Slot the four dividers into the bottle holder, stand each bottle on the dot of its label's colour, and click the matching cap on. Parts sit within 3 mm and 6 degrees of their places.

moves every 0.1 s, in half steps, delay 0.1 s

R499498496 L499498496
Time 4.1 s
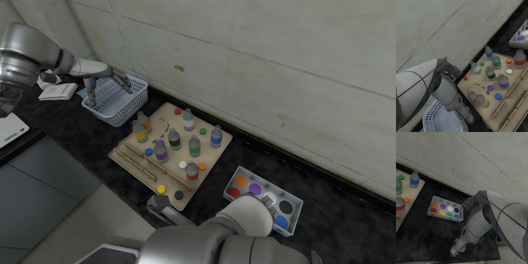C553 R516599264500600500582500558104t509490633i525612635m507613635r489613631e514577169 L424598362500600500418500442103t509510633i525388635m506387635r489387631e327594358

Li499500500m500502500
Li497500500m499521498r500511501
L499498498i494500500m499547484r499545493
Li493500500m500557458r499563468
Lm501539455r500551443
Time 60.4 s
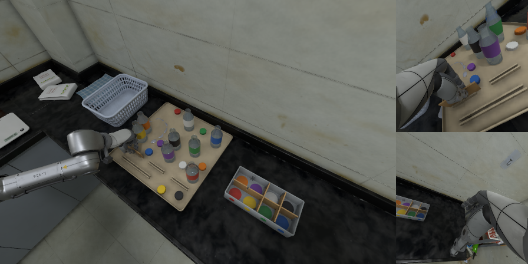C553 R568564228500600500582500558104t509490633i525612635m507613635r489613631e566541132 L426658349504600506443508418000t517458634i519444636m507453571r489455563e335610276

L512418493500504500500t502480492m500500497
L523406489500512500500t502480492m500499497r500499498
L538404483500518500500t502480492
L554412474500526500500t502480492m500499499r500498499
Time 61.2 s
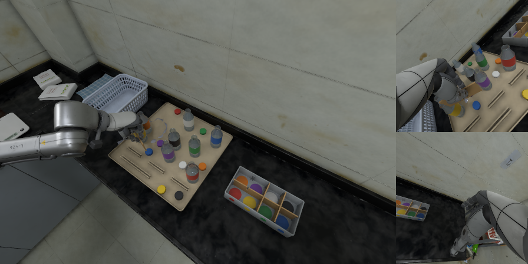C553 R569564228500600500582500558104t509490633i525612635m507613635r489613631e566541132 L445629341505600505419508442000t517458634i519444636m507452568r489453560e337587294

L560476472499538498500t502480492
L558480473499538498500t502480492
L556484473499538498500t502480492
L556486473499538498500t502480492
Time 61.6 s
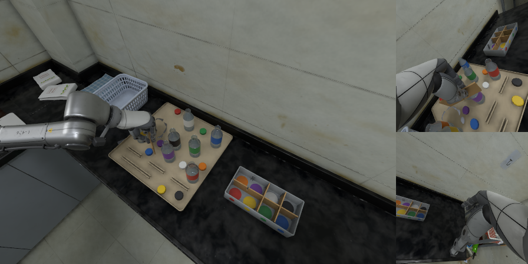C553 R568564228500600500582500558104t509490633i525612635m507613635r489613631e566541132 L457626335507600503406507466000t517458634i519444636m507452568r489453560e345580302

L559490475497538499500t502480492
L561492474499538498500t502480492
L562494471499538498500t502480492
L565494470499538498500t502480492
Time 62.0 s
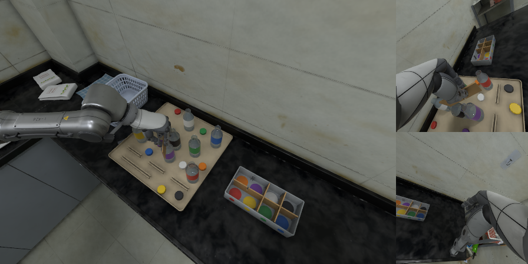C553 R569564228500600500582500558104t509490633i525612635m507613635r489613631e566541132 L470624330507600501400507494000t517458634i519444636m507452568r489453560e355578309

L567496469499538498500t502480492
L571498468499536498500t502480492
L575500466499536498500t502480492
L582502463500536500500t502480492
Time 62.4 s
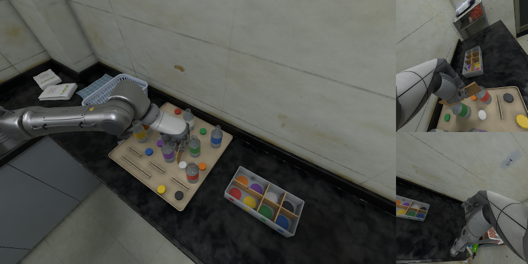C553 R568564228500600500582500558104t509490633i525612635m507613635r489613631e566541132 L486625323508600498403508521000t517458634i519444636m507452568r489453560e372583315

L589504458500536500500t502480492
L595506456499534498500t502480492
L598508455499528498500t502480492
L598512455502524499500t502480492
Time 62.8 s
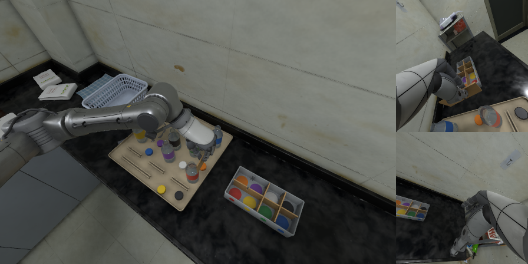C553 R569564228500600500582500558104t509490633i525612635m507613635r489613631e566541132 L506627315507600496411508545000t517458634i519444636m507452568r489453560e395590317

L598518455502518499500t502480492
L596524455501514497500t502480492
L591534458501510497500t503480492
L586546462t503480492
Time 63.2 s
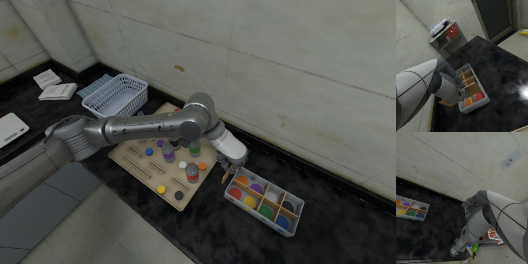C553 R569564228500600500582500558104t509490633i525612635m507613635r489613631e566541132 L527633306506600495417508556000t517458634i519444636m507452568r489453560e418594314

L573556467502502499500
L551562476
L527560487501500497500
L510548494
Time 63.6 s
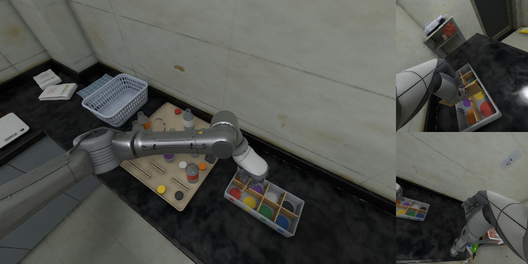C553 R569564228500600500582500558104t509490633i525612635m507613635r489613631e566541132 L540645301506600495418507557000t517458634i519444636m507452568r489453560e431600308

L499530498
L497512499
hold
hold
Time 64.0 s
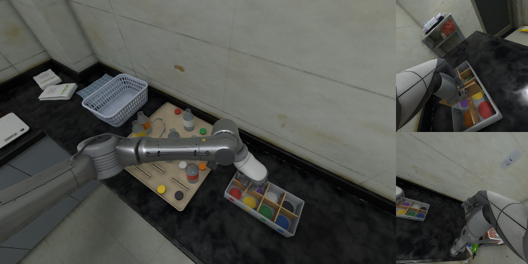C553 R569564228500600500582500558104t509490633i525612635m507613635r489613631e566541132 L540650300507600495418508557000t517458634i519444636m507452568r489453560e431602306

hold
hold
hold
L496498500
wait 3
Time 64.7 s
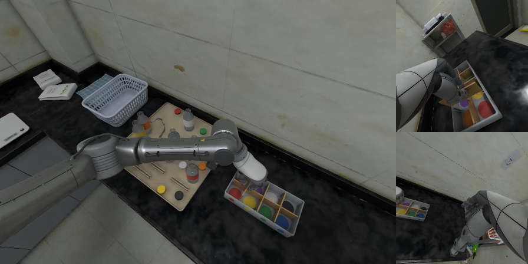C553 R569564228500600500582500558104t509490633i525612635m507613635r489613631e566541132 L540650300507600496418508557000t517458634i519444636m507452568r489453560e431602306

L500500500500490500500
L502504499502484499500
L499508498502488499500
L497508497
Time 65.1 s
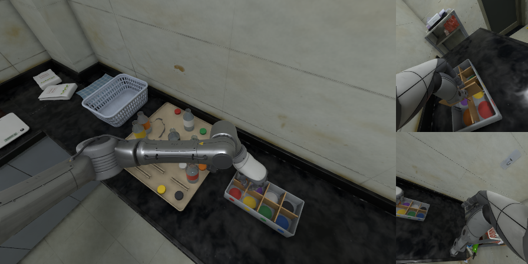C553 R569564228500600500582500558104t509490633i525612635m507613635r489613631e566541132 L540651301507600497414508550000t517458634i519444636m507452568r489453560e429603306

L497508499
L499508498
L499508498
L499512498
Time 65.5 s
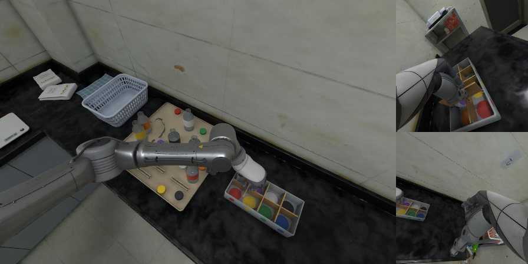C553 R569564228500600500582500558104t509490633i525612635m507613635r489613631e566541132 L540653300507600497414508550000t517458634i519444636m507452568r489453560e429604305

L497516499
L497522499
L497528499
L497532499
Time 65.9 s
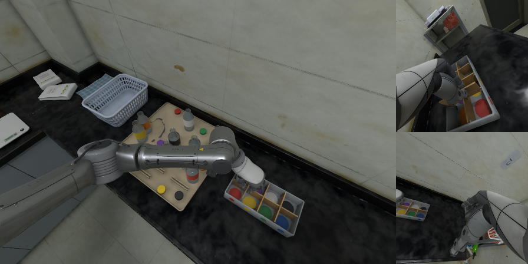C553 R569564228500600500582500558104t509490633i525612635m507613635r489613631e566541132 L540658301507600497414508550000t517458634i519444636m507452568r489453560e429606304

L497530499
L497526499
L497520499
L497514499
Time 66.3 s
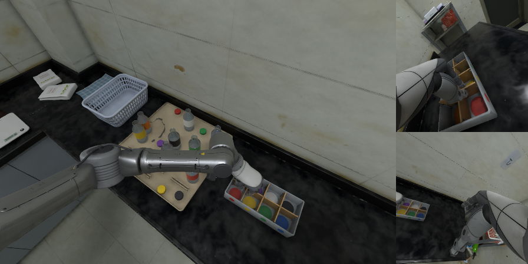C553 R569564228500600500582500558104t509490633i525612635m507613635r489613631e566541132 L540664300507600497414508550000t517458634i519444636m507452568r489453560e430609302

L497506499
hold
hold
L497500499t503485494i502517493
Lt501495498i501506498
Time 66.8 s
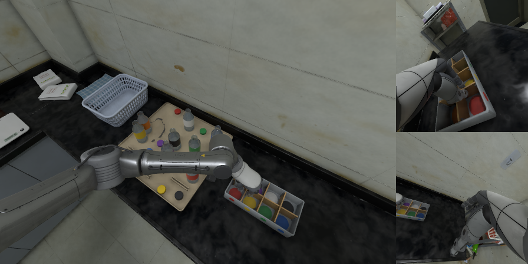C553 R569564228500600500582500558104t509490633i525612635m507613635r489613631e566541132 L540665300507600497414508550000t517458634i518444636m507452568r489453560e430609302

Lt500501500i501500500
Li501499500
Lt500501500
Li500500499
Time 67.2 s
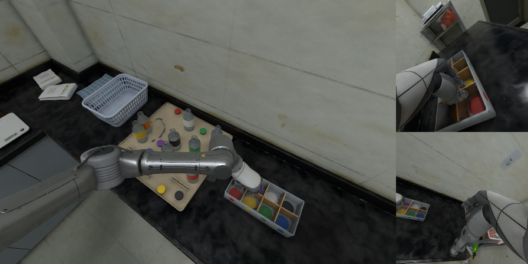C553 R569564228500600500582500558104t509490633i525612635m507613635r489613631e566541132 L540666300507600497414508550000t517460634i519442636m507452568r489453560e430609302

L499496498t500503500i500498500
L499494498t499506500i499492499m500501503r500502503
L497484499t499507500i498490499m500500505r500503507
L497474499t499504501i498493500m500503506r500503507
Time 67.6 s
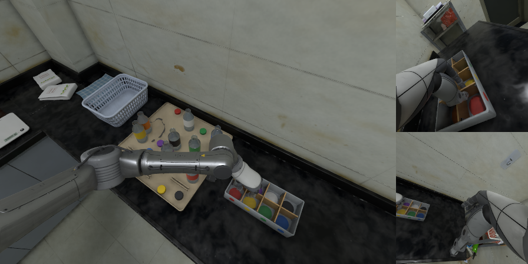C553 R569564228500600500582500558104t509490633i525612635m507613635r489613631e566541132 L540664301507600497414508550005t516465634i518435635m507452571r489455563e430609302

L499460498t500501500i499498500m500501507r500501506
L499452498t500499500m500499504r500500504
L497456499i500501500m500499504r500500503
L498470501
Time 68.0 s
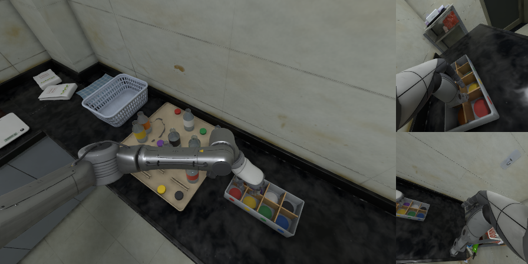C553 R569564228500600500582500558104t509490633i525612635m507613635r489613631e566541132 L540655301507600497414508550007t516466634i517433635m507453578r489456570e429606304

L499486498m500500502
L499494498m500500502r500500501
hold
hold
hold
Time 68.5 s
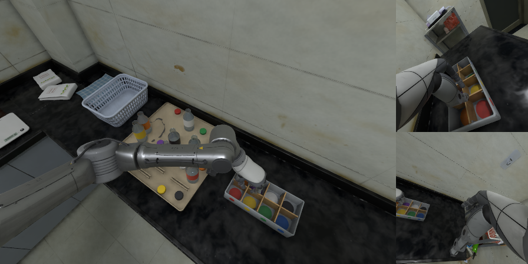C553 R569564228500600500582500558104t509490633i525612635m507613635r489613631e566541132 L540654300507600497414508550007t516466634i517433635m507453581r489456571e429605305

Lt499505501i500493501m500500504
Lt497518503i501479503m499496522
Lt495532501i504467501m498472545
Lt494536498i506467499m499449547
L497498499t496526496i507477497m501442528
